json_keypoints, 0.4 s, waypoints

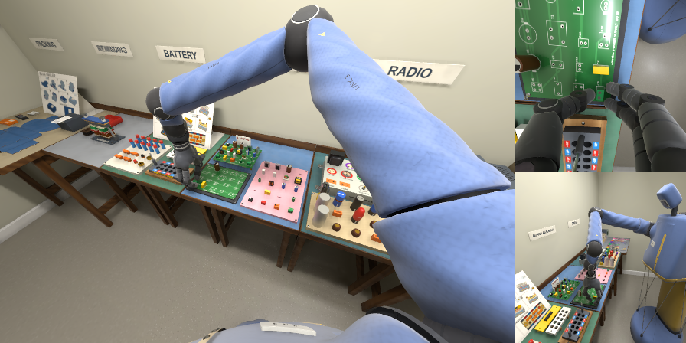R 711 204 865, -1 0 -100, -90 44 1, 16, tips 0 -20 177, 15 18 178, -15 18 178. Base. Head -7 43. Camera 140 -12 1423, 72 -9 -69, -12 -99 0
{"arm": {"points": [711.9, 204.3, 985.1, 726.9, 196.0, 864.9, 694.4, 211.9, 865.2], "thumb": [0.0, -20.5, 176.7], "index": [15.2, 18.4, 178.4], "middle": [-15.2, 17.9, 178.0]}, "base": [0.0, 0.0, 0.000], "head": [-0.125, 0.750]}

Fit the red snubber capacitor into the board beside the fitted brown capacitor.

{"arm": {"points": [685.4, 152.5, 1019.9, 700.3, 144.4, 899.7, 668.3, 160.0, 900.0], "thumb": [0.0, -19.4, 176.8], "index": [15.2, 18.3, 178.3], "middle": [-15.2, 18.5, 178.2]}, "head": [-0.123, 0.750]}
